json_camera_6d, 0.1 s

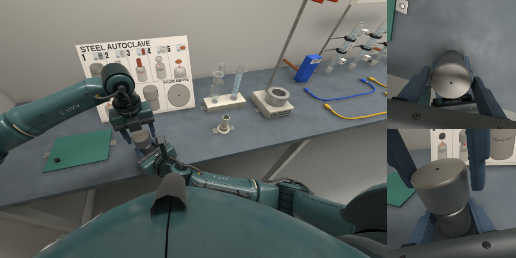R -175 63 552, -65 -33 68, 73 -52 45, 49. L -173 25 505, -1 65 76, 93 -27 24, 68. Base. Head -7 49. Camera 491, 0 -65 -76
{"right": {"position": [-0.175, 0.063, 0.552], "rotation": [-0.209, -0.788, -0.579, 0.726, -0.521, 0.448], "gripper": 0.049}, "left": {"position": [-0.173, 0.025, 0.505], "rotation": [-0.358, -0.713, 0.603, 0.934, -0.268, 0.238], "gripper": 0.068}, "base": [0.000, 0.000, 0.000], "head": [-0.114, 0.863]}

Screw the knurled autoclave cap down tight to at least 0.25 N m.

{"right": {"position": [-0.175, 0.062, 0.551], "rotation": [-0.205, -0.784, -0.586, 0.726, -0.523, 0.446], "gripper": 0.039}, "left": {"position": [-0.173, 0.025, 0.506], "rotation": [-0.682, -0.559, 0.471, 0.731, -0.513, 0.449], "gripper": 0.028}, "base": [0.000, 0.000, 0.000], "head": [-0.114, 0.862]}
